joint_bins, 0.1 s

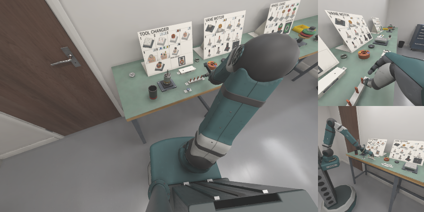R joints 28 18 125 -16 54, 574 -231 929, 60 24 -77, 37 -93 0, 8, tips 15 30 125, 15 63 125, 6 43 74. Torso joints 546. Base. Camera 8 166 1483, 52 -5 -85, -10 -99 0

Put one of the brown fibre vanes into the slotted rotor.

126 134 125 126 128 21 128 128 128 128 128 128 128 128 128 128 128 128 128
